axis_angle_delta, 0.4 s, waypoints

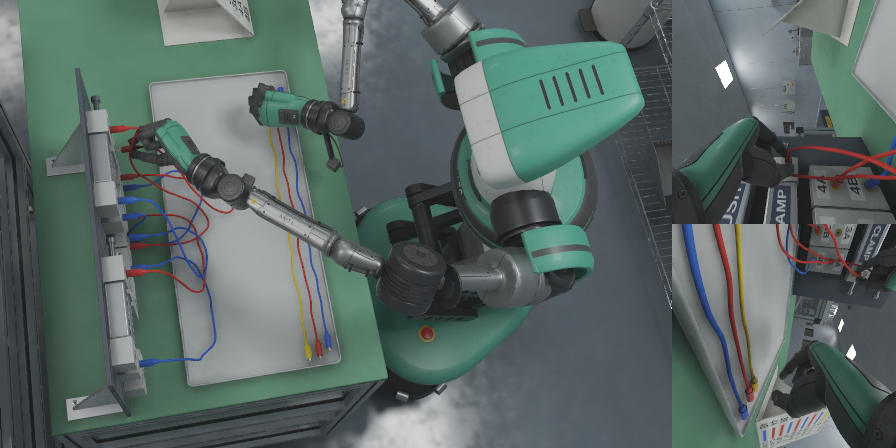R 493 -269 55, 13 -84 -53, 99 12 4, 9, tips 15 30 124, 16 64 125, 6 44 75, -10 40 66, -21 39 60. L 757 -126 181, 85 -20 -49, 1 94 -35, 0, tips 14 -36 125, 16 -58 126, 7 -45 66, -10 -42 59, -21 -41 53. Base. Camera 720 570 1592, -19 -33 -93, -97 20 13

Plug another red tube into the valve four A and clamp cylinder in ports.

right position: 0.0 0.0 0.0; thumb: 0.0 0.0 0.0; index: 0.0 0.0 0.0; middle: 0.0 0.0 0.0; little: 0.0 0.0 0.0
left position: 0.6 0.0 0.0; thumb: 0.2 -1.0 -0.3; index: 0.1 0.9 -0.3; middle: 0.0 0.0 0.0; ring: 0.0 0.0 0.0; little: 0.0 0.0 -0.1
base: 0.0 0.0 0.0
